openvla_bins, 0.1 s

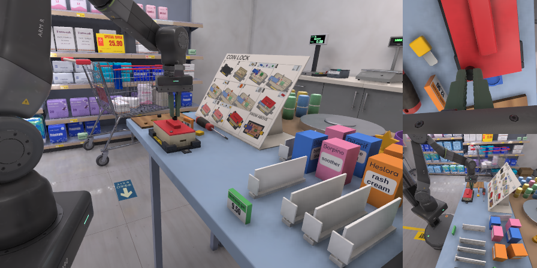R -88 -70 770, -2 94 34, -94 10 -33, 8. Base. Camera 266, 3 -94 -33

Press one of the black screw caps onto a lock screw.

128 128 128 128 152 137 21 128 128 128
